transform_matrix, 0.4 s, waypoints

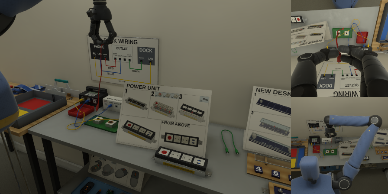R 653 -136 446, 1 -1 -100, 11 99 -1, 0, tips 0 -13 158, 15 5 160, -15 13 161. Base. Camera -187 -763 593, 83 40 -38, 43 -90 0
matrix: -0.994 0.107 0.010 0.653 0.107 0.994 -0.007 -0.136 -0.010 -0.006 -1.000 0.446; gripper: 0.000; thumb: 0.000 -0.013 0.158; index: 0.015 0.005 0.160; middle: -0.015 0.013 0.161
base: 0.000 0.000 0.000

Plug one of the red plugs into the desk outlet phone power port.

matrix: -0.998 0.064 0.002 0.570 0.064 0.998 -0.002 -0.128 -0.002 -0.002 -1.000 0.433; thumb: 0.000 -0.007 0.155; index: 0.015 0.000 0.157; middle: -0.015 0.006 0.157
